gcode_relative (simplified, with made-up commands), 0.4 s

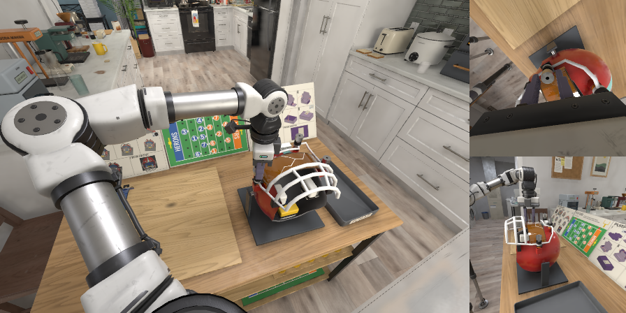R 569 -266 280, 0 0 -100, 87 -48 0, 31. Base. Head -25 43. Camera 245 -35 700, 66 -31 -68, -43 -90 0

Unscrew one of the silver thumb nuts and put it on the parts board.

G91 G1 X-0.8 Y0.3 Z-0.9 A0.0 B0.0 C-23.9 S31.2
